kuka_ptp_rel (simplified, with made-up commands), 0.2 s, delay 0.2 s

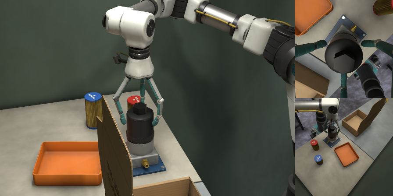R joints 111 47 -94 102 -78 95 40, 502 -158 982, 0 0 -100, -96 -26 0, 89, tips 0 -51 200, 44 26 199, -44 25 200. Torso joints 275. Base. Camera 673 1050 1739, -14 -86 -49, -99 16 0

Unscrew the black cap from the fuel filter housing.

PTP_REL {A1 0.93, A2 -0.08, A3 -1.72, A4 -0.07, A5 0.41, A6 -0.97, A7 24.02}
GRIP(89.4)
SET_torso({t1 1.6})
